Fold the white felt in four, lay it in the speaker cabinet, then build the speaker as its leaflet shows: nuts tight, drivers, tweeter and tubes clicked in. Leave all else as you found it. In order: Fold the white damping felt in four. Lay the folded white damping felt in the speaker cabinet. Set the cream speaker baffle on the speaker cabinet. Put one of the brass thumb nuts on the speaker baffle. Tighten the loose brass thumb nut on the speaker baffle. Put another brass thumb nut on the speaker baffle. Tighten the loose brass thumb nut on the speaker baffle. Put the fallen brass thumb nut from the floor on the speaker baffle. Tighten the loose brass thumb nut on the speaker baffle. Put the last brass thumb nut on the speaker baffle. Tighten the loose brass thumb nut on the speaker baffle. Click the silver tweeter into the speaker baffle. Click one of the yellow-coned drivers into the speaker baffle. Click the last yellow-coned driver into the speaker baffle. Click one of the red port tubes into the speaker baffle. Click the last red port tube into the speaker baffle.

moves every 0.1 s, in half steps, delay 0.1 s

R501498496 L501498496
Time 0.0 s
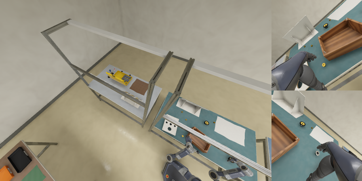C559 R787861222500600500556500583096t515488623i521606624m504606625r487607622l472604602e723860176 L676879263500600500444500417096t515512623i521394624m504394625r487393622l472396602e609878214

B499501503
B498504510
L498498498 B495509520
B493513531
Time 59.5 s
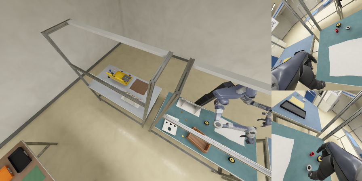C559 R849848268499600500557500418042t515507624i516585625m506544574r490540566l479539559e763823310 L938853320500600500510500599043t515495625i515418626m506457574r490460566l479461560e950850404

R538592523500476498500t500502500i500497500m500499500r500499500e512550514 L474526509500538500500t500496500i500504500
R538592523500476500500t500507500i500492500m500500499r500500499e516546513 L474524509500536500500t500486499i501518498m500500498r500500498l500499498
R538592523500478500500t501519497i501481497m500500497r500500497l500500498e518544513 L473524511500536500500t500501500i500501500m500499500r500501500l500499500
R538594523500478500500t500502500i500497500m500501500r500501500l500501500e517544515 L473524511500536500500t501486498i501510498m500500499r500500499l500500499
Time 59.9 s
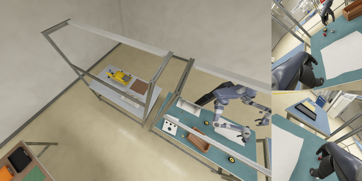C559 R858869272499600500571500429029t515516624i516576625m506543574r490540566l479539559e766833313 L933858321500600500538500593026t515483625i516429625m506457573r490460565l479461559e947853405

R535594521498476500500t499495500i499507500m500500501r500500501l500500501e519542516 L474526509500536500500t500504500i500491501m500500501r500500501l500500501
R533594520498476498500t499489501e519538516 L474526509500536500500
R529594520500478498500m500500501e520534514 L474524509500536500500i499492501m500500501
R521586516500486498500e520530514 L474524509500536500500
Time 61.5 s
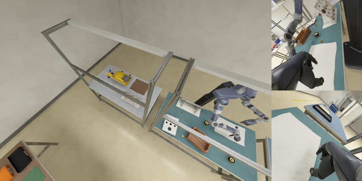C559 R869907278500600500585500447032t515514624i515579625m506544574r490540566l479539560e774850320 L912882329500600500600500507032t515486624i515421626m506457574r490460566l478461560e944856398

L476526508500536500500e512482480
L476526510500536500500e517476477
L478528510500536500500e511484474
L478528508500536500500e501492472
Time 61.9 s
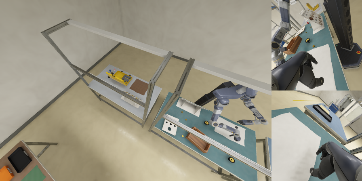C559 R869907278500600500585500447032t515514624i515579625m506544574r490540566l479539560e774849320 L907888330500600500598500479032t515486624i515421626m506457574r490460566l478461560e946853394

L478528508500536500500e497494471
L480528507500536500500e504486468
L480532507500534500500e508480469
L480542509500524500500e500492480
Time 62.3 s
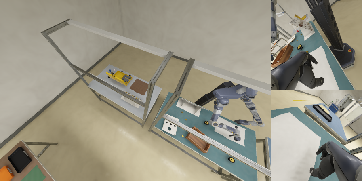C559 R869907278500600500585500447032t515514624i515579625m506544574r490540566l479539560e774849320 L903895331500600500589500454032t515486624i515421626m506457574r490460566l478461560e947851388

L482552507e491510494
L489550506500504500500e488516500
L493538505e490512500
L498520502498500500500
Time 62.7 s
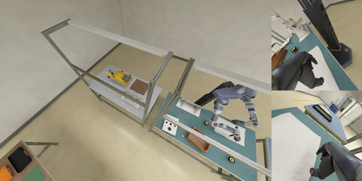C559 R869907278500600500585500447032t515514624i515579625m506544574r490540566l479539560e774850320 L900905332500600501584500446032t515486624i515421626m506457574r490460566l478461560e946852386

hold
hold
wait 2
L497498504
hold
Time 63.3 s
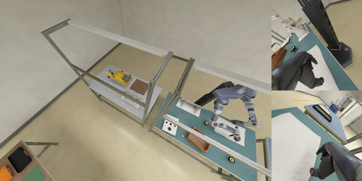C559 R869907278500600500585500447032t515514624i515579625m506544574r490540566l479539560e774849320 L900907332500600500584500446032t515486624i515421626m506457574r490460566l478461560e945852386

L497498504
hold
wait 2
R498514500 L498514500
R498530500498500500500 L498530500502500502500
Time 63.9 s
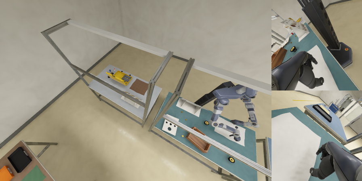C559 R869907278500600500585500447032t515514624i515579625m506544574r490540566l479539560e774849320 L899907333500600500584500446032t515486624i515421626m506457574r490460566l478461560e945853386

R498534500498500498500 L498534500
R498530500 L498530500
R498524502 L496524499
R498520502 L498520502
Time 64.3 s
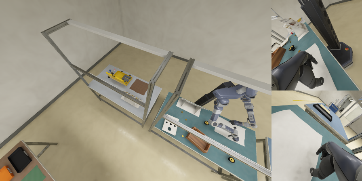C559 R869914278501600500584499446032t515514624i515579625m506544574r490540566l479539560e775852322 L899913332499600501584501447032t515486624i515421626m506457574r490460566l478461560e943855386

R498520502 L500518502
R500518502e506500499 L500518502
R500510502
hold
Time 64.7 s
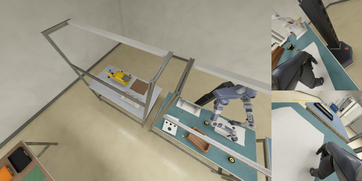C559 R869918278501600500585499447032t515514624i515579625m506544574r490540566l479539560e776853323 L899918332499600501584501446032t515486624i515421626m506457574r490460566l478461560e942856386

hold
R502502500t500506500i500495500 L495500503t500494500i500505500
R505502497 L491502504500498500500
R507502497t500501500 L491502506i500506500
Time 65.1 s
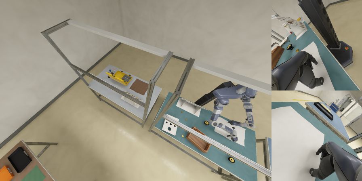C559 R869918278501600500585499447032t515513624i515577625m506544574r490540566l479539560e776853323 L899918332499600500585501447030t515485625i515423626m506457574r490460566l478461560e942856386

R507502497i500496500 L493502505t500495500i500506500
R507502497498500498500 L493502503t500495500i500506500
R505502497t501502500i500496500 L493502505i500506500
R504502499t501502500i500497500 L493502505t500494500i500507500
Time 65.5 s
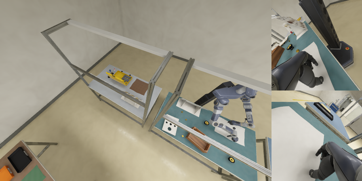C559 R871918277501600499585499447034t514509624i515572625m506544574r490540566l479539560e778852322 L897918333499600500585501447025t515483625i515429626m506457574r490460566l478461560e941857386

R506502499i500497500 L493502505502502502500t500494500i500507500
R507502497t501503500i500497500 L493502503t500493499i500507499
R507502497498498498500t501503500i500497500 L493502503t500497499i500508499
R507502497498500498500t501503500i500497500 L491502504i501507499
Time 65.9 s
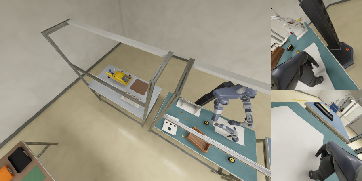C559 R872919276501600499585499447036t514505624i515568625m506544574r490540566l479539560e779852322 L896918334498600501585502447019t515481625i515437626m506457574r490460566l478461560e941857386

R506502499i500497501 L491502506
R506502499498500498500t501504501 L491502504502500502500t500498500i500504500
R507502497497500495500i500497500 L493502505502498502500i500503501
R506502499i500496500 L491502504502500502500t500497500i500503501
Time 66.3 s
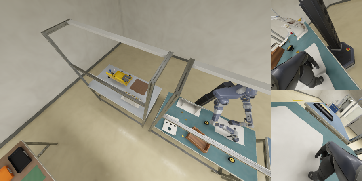C559 R873918275502600499585498447036t515502624i516563625m506544574r490540566l479539560e780852321 L895918334498600501585503447018t515483625i516443625m506457574r490460566l478461560e941857387

R506502499t500503500i500496500 L491502506501502504500i501505500
R506504499497500495500t501503500i500496500 L491502506503500505500i501506499
R507502497t501503500i500495500 L491504506i501506499
R505504497t501503500i500496500 L491504504i501505499e501498494
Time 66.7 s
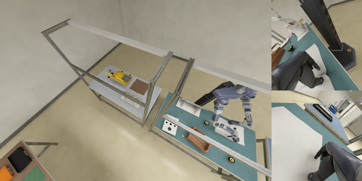C559 R874918275503600498585496447037t514499624i516559625m506544574r490540566l479539560e781852321 L894918335496600502585504447017t514485625i517449626m506457574r490460566l478461560e940858387

R507504497i501495500 L491504504t501486499i501506498m500500499r500500499l501500499
R507504497t501503500i501495500 L491504504t501494500i500501500m500500501r499500500l501500500
R509504498i501495500 L491504506t501488498i501507497m500500499r500500499l500500499
R509504498t501503500i501495499 L491504506t501493499i500501499m500500501r500500501l500501500
